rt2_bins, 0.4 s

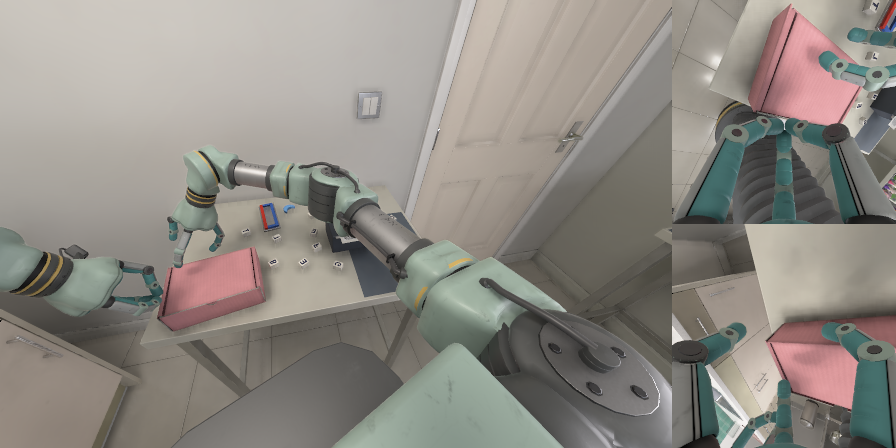R 634 73 970, 7 49 -87, -83 -45 -32, 95, tips 0 -56 147, 48 28 147, -48 28 147. L 497 145 993, 12 -39 -91, 67 -65 37, 2, tips 0 10 145, 8 -5 144, -8 -4 144. Base. Camera 99 -42 1407, 63 -40 -67, -53 -85 0

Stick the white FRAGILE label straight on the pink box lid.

0 77 83 142 140 154 59 149 128 142 128 117 121 128 139 121 128 148 120 129 133 152 157 255 128 128 129 129 128 129 127 128 129 128 128 128
